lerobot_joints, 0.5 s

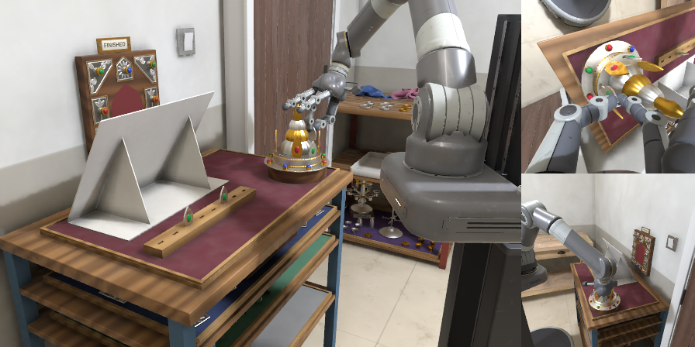R joints 94 39 19 88 -10 84 -149, 260 -511 148, 36 33 -87, 65 58 49, 0, tips 0 3 168, 30 126 155, 0 22 180, -30 127 155. Torso joints 763. Base. Camera 409 871 486, 2 -94 -34, -100 -2 0
{"j1.pos": 94.2, "j2.pos": 38.8, "j3.pos": 19.5, "j4.pos": 87.7, "j5.pos": -10.1, "j6.pos": 83.8, "j7.pos": -149.3, "grip.pos": 0, "thumb_x.pos": 0.0, "thumb_y.pos": 3.4, "thumb_z.pos": 167.7, "index_x.pos": 30.3, "index_y.pos": 126.4, "index_z.pos": 155.1, "middle_x.pos": 0.0, "middle_y.pos": 21.6, "middle_z.pos": 179.7, "ring_x.pos": -30.3, "ring_y.pos": 126.5, "ring_z.pos": 155.3, "t1.pos": 762.8, "forward.pos": 0.0, "left.pos": 0.0, "turn_left.pos": 0.0}

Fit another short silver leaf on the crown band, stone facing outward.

{"j1.pos": 94.5, "j2.pos": 40.6, "j3.pos": 19.5, "j4.pos": 87.7, "j5.pos": -9.4, "j6.pos": 82.8, "j7.pos": -149.8, "grip.pos": 0, "thumb_x.pos": 0.0, "thumb_y.pos": 9.9, "thumb_z.pos": 164.4, "index_x.pos": 30.3, "index_y.pos": 125.8, "index_z.pos": 155.2, "middle_x.pos": 0.0, "middle_y.pos": 5.8, "middle_z.pos": 174.1, "ring_x.pos": -30.3, "ring_y.pos": 126.6, "ring_z.pos": 155.4, "t1.pos": 762.7, "forward.pos": 0.2, "left.pos": 0.0, "turn_left.pos": 0.0}
